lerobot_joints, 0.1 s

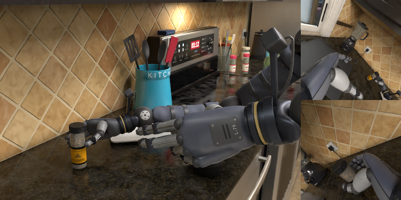R joints 31 30 -15 65 65 -15 49, 753 -329 996, 67 70 -24, 72 -69 0, 58, tips 15 11 124, 21 84 126, 4 83 125, -12 84 122, -26 82 111. L joints 35 23 -11 114 50 -72 76, 590 96 1194, 17 -92 -36, -96 -23 13, 96, tips 15 12 123, 24 -105 124, 6 -106 125, -10 -40 67, -22 -39 60. Torso joints 773. Camera 740 573 1395, -21 -93 -30, -98 22 0
{"right_j1.pos": 30.5, "right_j2.pos": 29.8, "right_j3.pos": -15.0, "right_j4.pos": 65.5, "right_j5.pos": 65.4, "right_j6.pos": -15.4, "right_j7.pos": 48.9, "right_grip.pos": 60, "right_thumb_x.pos": 15.1, "right_thumb_y.pos": 10.5, "right_thumb_z.pos": 124.4, "right_index_x.pos": 20.9, "right_index_y.pos": 84.2, "right_index_z.pos": 125.6, "right_middle_x.pos": 4.1, "right_middle_y.pos": 82.6, "right_middle_z.pos": 125.4, "right_ring_x.pos": -12.4, "right_ring_y.pos": 83.5, "right_ring_z.pos": 121.6, "right_little_x.pos": -26.4, "right_little_y.pos": 82.3, "right_little_z.pos": 111.0, "left_j1.pos": 35.4, "left_j2.pos": 22.5, "left_j3.pos": -11.1, "left_j4.pos": 114.0, "left_j5.pos": 50.2, "left_j6.pos": -72.2, "left_j7.pos": 76.5, "left_grip.pos": 100, "left_thumb_x.pos": 15.1, "left_thumb_y.pos": 12.3, "left_thumb_z.pos": 123.0, "left_index_x.pos": 23.9, "left_index_y.pos": -105.4, "left_index_z.pos": 124.4, "left_middle_x.pos": 5.9, "left_middle_y.pos": -106.1, "left_middle_z.pos": 125.3, "left_ring_x.pos": -10.2, "left_ring_y.pos": -40.3, "left_ring_z.pos": 66.6, "left_little_x.pos": -21.6, "left_little_y.pos": -39.0, "left_little_z.pos": 59.7, "t1.pos": 773.2}

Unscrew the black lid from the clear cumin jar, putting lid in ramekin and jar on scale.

{"right_j1.pos": 31.2, "right_j2.pos": 29.0, "right_j3.pos": -15.2, "right_j4.pos": 64.6, "right_j5.pos": 64.7, "right_j6.pos": -15.2, "right_j7.pos": 48.8, "right_grip.pos": 53, "right_thumb_x.pos": 15.1, "right_thumb_y.pos": 14.4, "right_thumb_z.pos": 124.4, "right_index_x.pos": 20.9, "right_index_y.pos": 79.7, "right_index_z.pos": 125.6, "right_middle_x.pos": 4.1, "right_middle_y.pos": 77.6, "right_middle_z.pos": 125.4, "right_ring_x.pos": -12.4, "right_ring_y.pos": 78.5, "right_ring_z.pos": 121.6, "right_little_x.pos": -27.5, "right_little_y.pos": 87.3, "right_little_z.pos": 109.0, "left_j1.pos": 35.3, "left_j2.pos": 22.5, "left_j3.pos": -11.1, "left_j4.pos": 113.9, "left_j5.pos": 50.3, "left_j6.pos": -72.2, "left_j7.pos": 76.4, "left_grip.pos": 100, "left_thumb_x.pos": 15.0, "left_thumb_y.pos": 12.0, "left_thumb_z.pos": 123.1, "left_index_x.pos": 23.6, "left_index_y.pos": -105.5, "left_index_z.pos": 124.3, "left_middle_x.pos": 5.5, "left_middle_y.pos": -106.2, "left_middle_z.pos": 125.3, "left_ring_x.pos": -10.2, "left_ring_y.pos": -40.4, "left_ring_z.pos": 66.4, "left_little_x.pos": -21.1, "left_little_y.pos": -39.2, "left_little_z.pos": 59.6, "t1.pos": 773.2}
